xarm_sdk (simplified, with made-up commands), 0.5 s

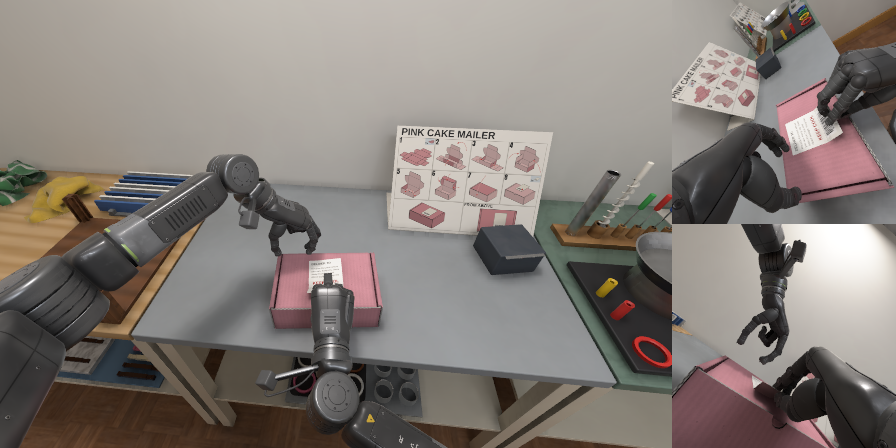R 477 0 863, 82 -3 -57, 57 -2 82, 0, tips 14 39 123, 24 49 125, 6 51 123, -10 43 56, -22 42 51. L 571 66 891, -1 8 -100, -23 97 9, 52, tips 15 -13 125, 24 -80 126, 7 -80 125, -10 -41 66, -21 -39 60. Base. Head -3 39. Camera 101 -4 1381, 75 -4 -67, -5 -100 0
right.set_servo_cartesian([476.9, 0.1, 863.1, 125.0, 0.2, 87.9])
right.set_gripper_position(0)
right.move_thumb(14.5, 39.2, 123.4)
right.move_index(23.7, 48.8, 125.3)
right.move_middle(5.6, 51.1, 122.9)
right.move_ring(-10.5, 42.6, 55.7)
right.move_little(-22.2, 41.8, 50.5)
left.set_servo_cartesian([571.1, 66.0, 891.1, 175.1, 0.4, -167.0])
left.set_gripper_position(463)
left.move_thumb(14.7, -12.9, 124.8)
left.move_index(23.7, -80.2, 125.5)
left.move_middle(6.8, -80.1, 125.1)
left.move_ring(-9.6, -40.6, 66.3)
left.move_little(-21.5, -39.3, 59.9)
base.move(0.0, 0.0, 0.0)
head.move(-2.9, 38.9)

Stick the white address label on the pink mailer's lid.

right.set_servo_cartesian([476.8, 0.0, 862.9, 125.1, 0.2, 87.9])
right.move_thumb(16.4, 53.1, 117.8)
right.move_index(21.6, 41.4, 122.1)
right.move_middle(5.3, 45.4, 119.7)
right.move_ring(-10.7, 42.8, 55.6)
right.move_little(-21.8, 41.8, 50.3)
left.set_servo_cartesian([569.0, 26.6, 871.2, 174.9, -0.2, -167.0])
left.set_gripper_position(458)
left.move_thumb(15.0, -13.5, 124.7)
left.move_middle(6.9, -79.4, 125.6)
left.move_little(-21.3, -39.3, 60.0)
base.move(0.0, -0.1, 0.0)
